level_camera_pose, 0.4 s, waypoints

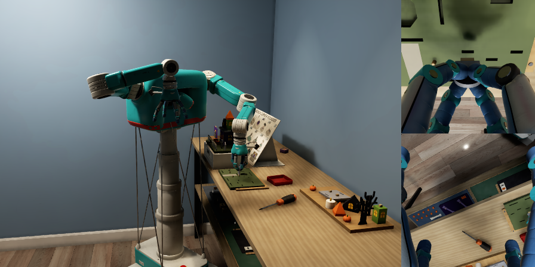R -127 294 1521, 1 100 0, 89 -1 46, 126, tips 0 -73 123, 72 0 123, 0 72 123, -72 0 123. L 192 580 1692, 0 100 1, 81 1 -58, 4, tips 0 9 122, 9 0 123, 0 -9 123, -9 0 123. Base. Camera 658, 0 23 97, 100 0 0
R468574630501600500589499546126t500500500i500500500m500500500r500500500 L548645673500600501581501442004t500500500i500500500m500500500r500500500 B500500500

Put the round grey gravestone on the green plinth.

L548647673500600501582500442000t500492496i486502491m500513492r513502492
